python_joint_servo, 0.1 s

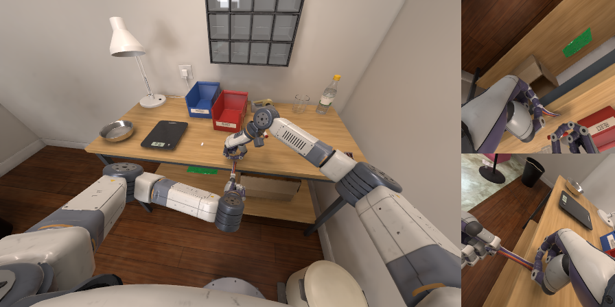R joints 68 14 -68 73 89 -70 -36, 566 63 766, -5 0 -100, 3 100 0, 0, tips 17 40 106, 20 51 108, 6 44 68, -10 41 61, -21 40 55. L joints 59 26 -98 123 2 -96 -83, 495 55 741, 100 0 0, 0 0 100, 0, tips 18 -39 105, 19 -52 107, 7 -45 63, -10 -43 56, -22 -41 51. Torso joints 534. Head 8 46. Camera 130 12 1247, 69 10 -71, 15 -99 0
right.servo_j([1.193, 0.236, -1.182, 1.274, 1.548, -1.225, -0.637])
right.gripper.move(0.000)
right.move_thumb(0.017, 0.040, 0.106)
right.move_index(0.020, 0.051, 0.108)
right.move_middle(0.006, 0.044, 0.068)
right.move_ring(-0.010, 0.041, 0.061)
right.move_little(-0.021, 0.040, 0.055)
left.servo_j([1.022, 0.460, -1.709, 2.148, 0.035, -1.675, -1.441])
left.gripper.move(0.000)
left.move_thumb(0.018, -0.039, 0.105)
left.move_index(0.019, -0.052, 0.107)
left.move_middle(0.007, -0.045, 0.063)
left.move_ring(-0.010, -0.043, 0.056)
left.move_little(-0.022, -0.041, 0.051)
torso.move(0.534)
head.move(0.147, 0.796)

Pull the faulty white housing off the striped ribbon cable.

right.servo_j([1.177, 0.239, -1.207, 1.260, 1.552, -1.193, -0.659])
right.move_thumb(0.018, 0.042, 0.105)
right.move_index(0.020, 0.050, 0.107)
right.move_middle(0.006, 0.044, 0.069)
left.servo_j([1.021, 0.461, -1.711, 2.146, 0.033, -1.672, -1.440])
left.move_thumb(0.021, -0.059, 0.091)
left.move_index(0.024, -0.032, 0.091)
left.move_middle(0.007, -0.044, 0.063)
left.move_ring(-0.010, -0.043, 0.055)
left.move_little(-0.021, -0.041, 0.052)
torso.move(0.535)
